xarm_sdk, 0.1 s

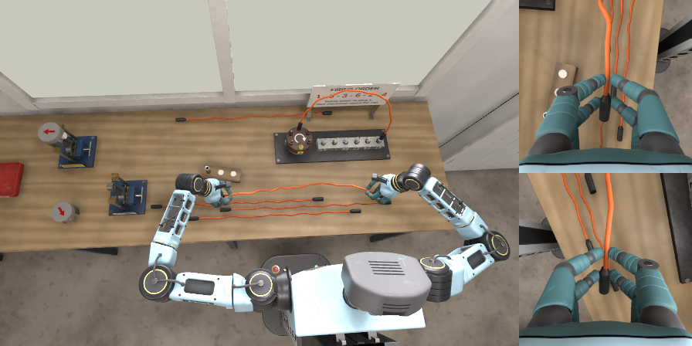R 391 -224 151, 5 29 -96, 94 -33 -5, 4, tips 18 -9 131, 19 10 132, -19 12 131, -19 -15 130. L 409 346 158, 4 -43 -90, -100 -6 -1, 3, tips 18 13 132, 19 -6 132, -19 -13 130, -19 14 131. Base. Camera 114 255 1306, 31 -4 -95, -6 -100 2
right.set_servo_cartesian([391.4, -223.6, 150.9, -176.8, -16.7, 70.0])
right.set_gripper_position(28)
right.move_thumb(18.3, -9.5, 131.4)
right.move_index(18.6, 10.3, 131.6)
right.move_middle(-18.6, 11.5, 130.7)
right.move_ring(-18.6, -14.7, 130.3)
left.set_servo_cartesian([408.8, 346.3, 158.4, -179.1, -25.6, -86.9])
left.set_gripper_position(26)
left.move_thumb(18.2, 13.3, 132.4)
left.move_index(18.6, -6.3, 132.0)
left.move_middle(-18.6, -12.7, 130.0)
left.move_ring(-18.6, 13.6, 130.5)
base.move(0.0, 0.0, 0.0)

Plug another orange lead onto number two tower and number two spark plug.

right.set_servo_cartesian([419.7, -216.7, 160.1, -178.4, -23.5, 65.6])
right.set_gripper_position(0)
right.move_thumb(18.3, 28.1, 102.6)
right.move_index(18.6, -38.4, 83.7)
right.move_middle(-18.6, -35.3, 86.4)
right.move_ring(-18.6, 32.3, 89.3)
left.set_servo_cartesian([442.2, 295.7, 182.7, -175.1, -33.1, -85.3])
left.set_gripper_position(0)
left.move_thumb(18.2, -26.5, 102.7)
left.move_index(18.6, 42.1, 80.4)
left.move_middle(-18.6, 33.2, 88.5)
left.move_ring(-18.6, -33.8, 87.7)
base.move(-0.1, -0.1, 0.0)
